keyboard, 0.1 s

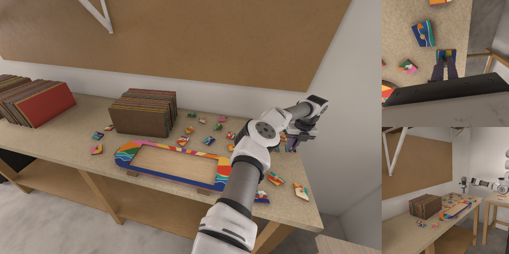R 465 537 520, 1 100 0, 99 0 -12, 10. Base. Head 11 39. Camera 607, 0 63 78, 100 0 0

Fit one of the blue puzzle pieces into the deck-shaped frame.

> a22 r6 s4 e4 x10
